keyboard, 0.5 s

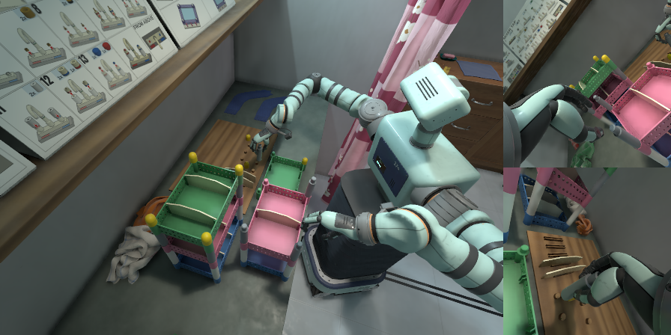R 58 767 756, 0 100 0, -97 0 -24, 18, tips 12 23 104, 20 53 106, 5 54 105. L 175 546 264, -28 96 8, 90 29 -34, 38, tips 12 -14 104, 20 -65 105, 6 -65 105. Base. Camera 935, 2 76 65, 100 -3 0

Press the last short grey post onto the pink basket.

R> d7 r70 s95 q4 x16 thumb 1 4 -2 index 0 -1 0 middle 0 -1 0 L> s1
